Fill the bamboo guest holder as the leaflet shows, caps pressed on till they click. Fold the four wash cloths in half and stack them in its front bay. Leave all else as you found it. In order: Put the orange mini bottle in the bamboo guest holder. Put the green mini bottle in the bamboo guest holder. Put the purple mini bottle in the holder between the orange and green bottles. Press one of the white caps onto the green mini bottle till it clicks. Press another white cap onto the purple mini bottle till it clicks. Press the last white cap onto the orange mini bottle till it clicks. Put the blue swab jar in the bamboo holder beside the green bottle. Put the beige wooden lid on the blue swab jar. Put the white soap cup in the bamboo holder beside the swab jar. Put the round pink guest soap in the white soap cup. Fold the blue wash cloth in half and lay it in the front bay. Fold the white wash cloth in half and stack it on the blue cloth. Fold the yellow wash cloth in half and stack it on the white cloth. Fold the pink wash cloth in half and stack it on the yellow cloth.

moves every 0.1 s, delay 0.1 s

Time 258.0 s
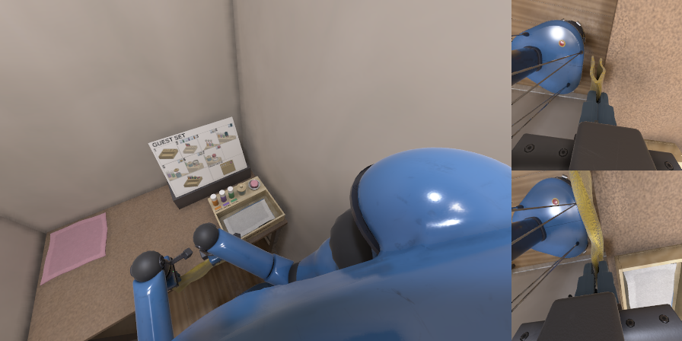C551 R462693296500600500452500588008e536655270 L426693276500600500452500588004e450654203

R518501511 L518501511
R525501514 L524501515
R528501516 L527501516
R528502516 L528501516
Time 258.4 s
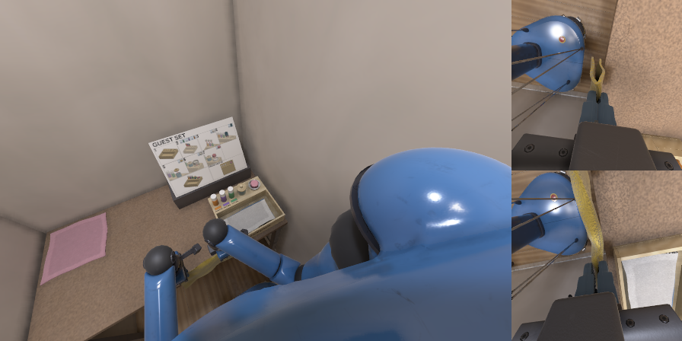C551 R470693301500600500452500588008e541655269 L434693281499600499452500588004e449654205

R527502516 L528501516
R527501516 L527501516
R527501515 L526501515
R526501515 L527501516
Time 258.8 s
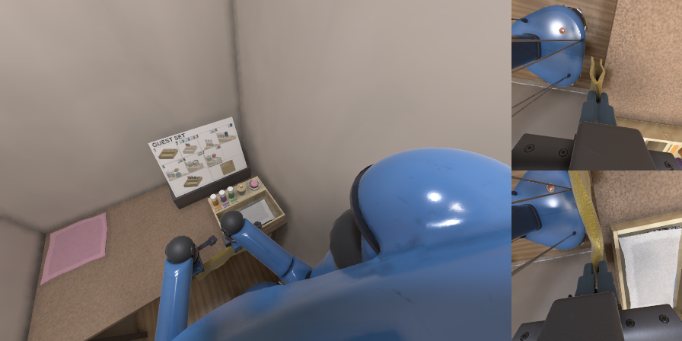C551 R484694309499600499452500588008e548655263 L448694289499600499452500588004e446655212

R527502516 L527501516
R527501516 L527501516
R527501516 L527501516
R527502516 L527501515
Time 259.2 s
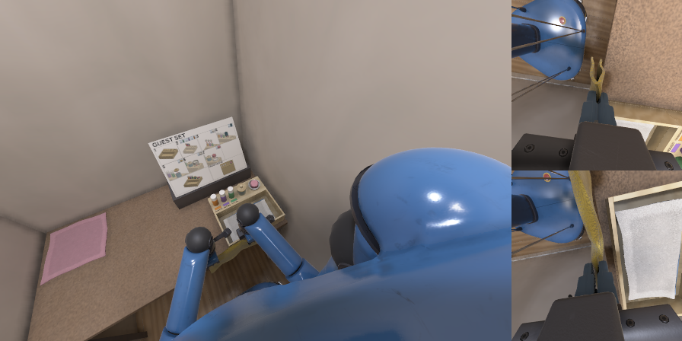C551 R494695315499600499452500588008e549654260 L458695295499600499452500588004e447655218

R527502515 L527501515501499499500
R527501515501499499500 L527501516
R527501516 L527501516
R527501516 L527501516500500500500
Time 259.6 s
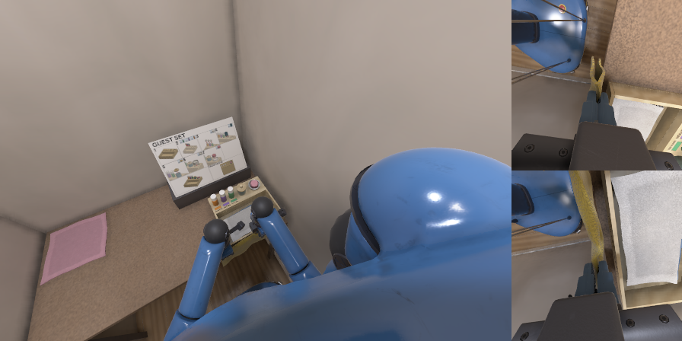C551 R506695322500600500451500587008e548654256 L470695302500600500451500587004e450654227

R526501516 L527501516
R525502517 L526502517
R520505520 L521505520
R513508524 L513507523
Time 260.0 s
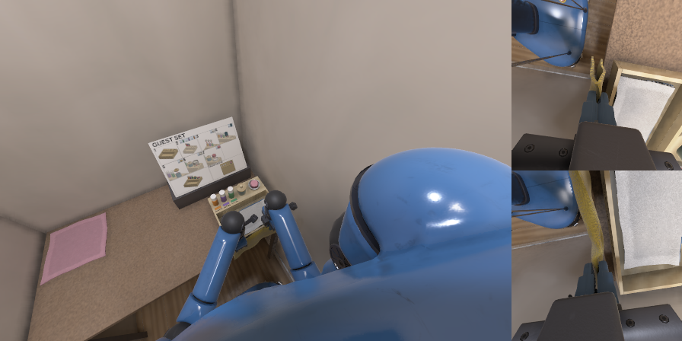C551 R519697330500600500451500587008e544654257 L483697310499600500451500587004e456652239

R502511526 L502510525
R492513525 L492513525
R487513525 L487514525
R486512524500500500500 L486513525
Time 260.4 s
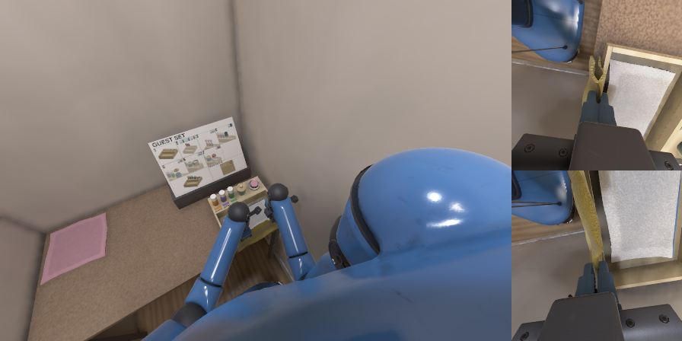C551 R520701340500600500451500587008e542655264 L484701320500600499451500587004e457649245

R486511524 L486511525
R486511525 L485510525
R486510526 L486510525
R486510525 L486510525
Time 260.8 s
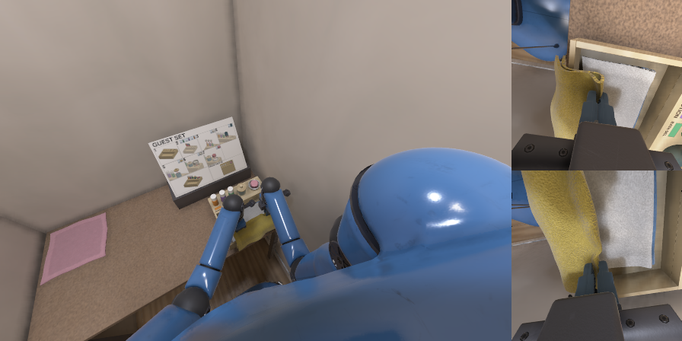C551 R514707351500600500451500587008e538655276 L478706331500600499451500587004e457646254

R487510522 L487510523
R489510518 L489510519
R493508513 L492508513
R495505509 L495505509
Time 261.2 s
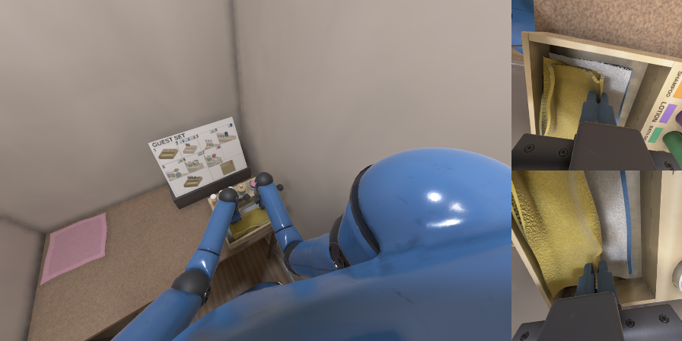C551 R508712362500600499451501587008e534653287 L472712342500600500451500587004e456640265

R496505507 L496505507
R496506507 L496505507
R496506507 L496506506
R496506507 L496506507
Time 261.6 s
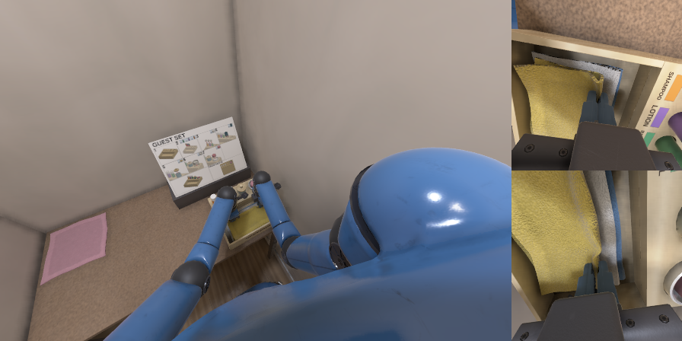C551 R506714365500600500451500587008e533652290 L470714345500600500451500587004e456638269

R496506506 L497507507
R497506506 L497506506
R498505505 L497505504
R498504504 L498504504
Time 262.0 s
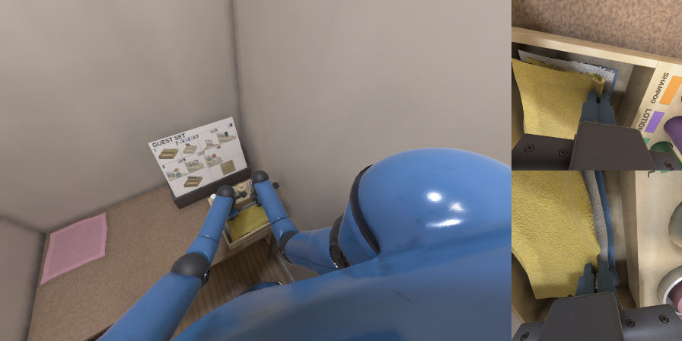C551 R504718368500600500451500587008e531651294 L468718348500600500451500587004e456634273

R498503503 L498503503
R499502502 L498503503
R499501501
hold
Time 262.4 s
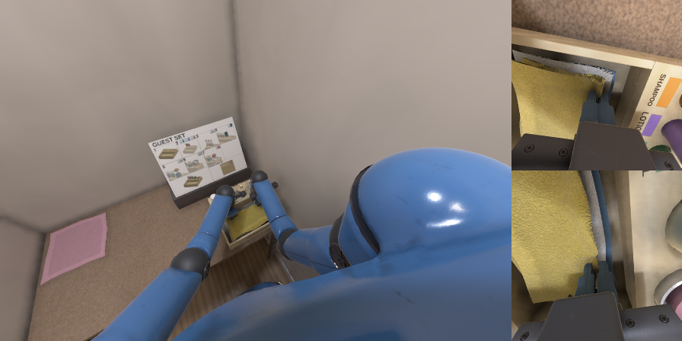C551 R503719369500600500451500587008e531651295 L468719350500600500451500587004e456632276

hold
hold
R500501500500500500516 L500500500500500500520
hold
hold
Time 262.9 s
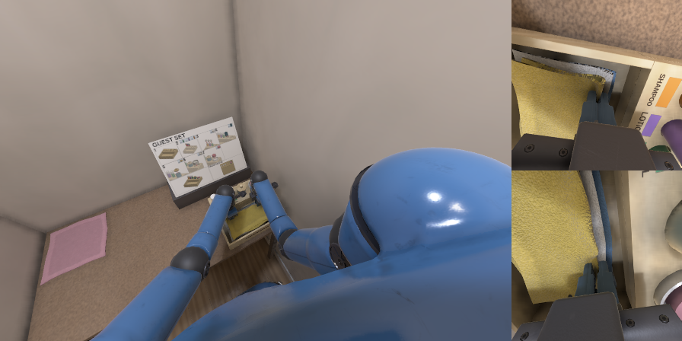C551 R503719369500600500451500587008e531651295 L468719350500600500451500587004e456632276

hold
hold
hold
hold
hold
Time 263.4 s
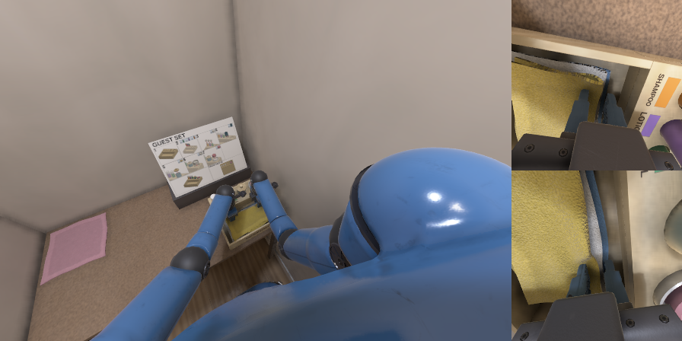C551 R503719369500600500451500587024e531651295 L468719350500600500451500587024e456632276

R500492500 L500492500
R499483501 L499482500
R499473502 L498471501
R497465501 L496463500500500500503
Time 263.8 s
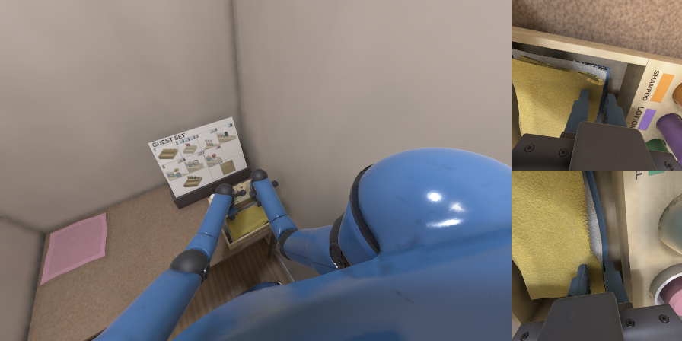C551 R503714370500600500451500587024e531651295 L467713349500600500451500587024e455635272

R490466496 L487467495
R481473491500500500504 L476477487500500500505
R473483486 L468486482
R468491482500500500507 L464491479500499500503
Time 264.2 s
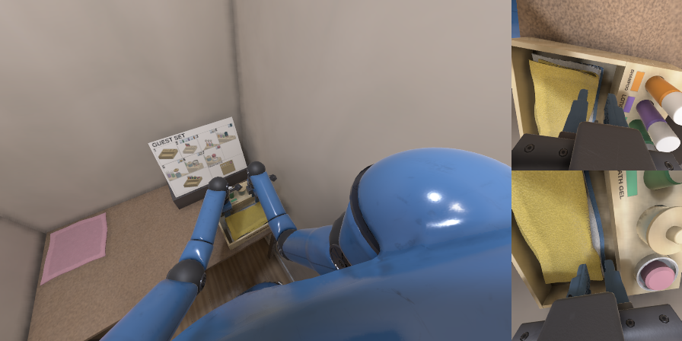C551 R498701368500600500451500587024e529651294 L461701347500600501451499587029e452639267

R466494480 L463494479
R466494480499500500503 L463494479499500500503
R467494480 L463494478
R467494480500500500503 L464494479500500501503
